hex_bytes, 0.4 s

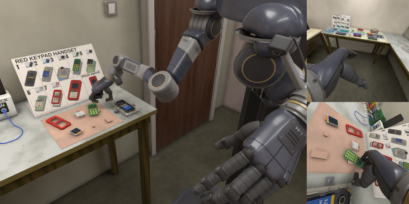R -264 541 962, -3 98 17, -97 1 -24, 19, tips 17 23 107, 17 71 108, 6 43 74, -10 41 66, -21 39 59. L 92 265 258, -64 72 27, 44 5 90, 96, tips 15 12 123, 21 -106 124, 4 -106 125, -13 -107 122, -28 -104 102. Base. Camera 1401, -1 49 87, 100 1 0

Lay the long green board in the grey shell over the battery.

853A458CA7BD9F9704CD38008008008008008008008008008008008008008008008038057FF800800800000800800800800800800800800800800800800800800800800800800
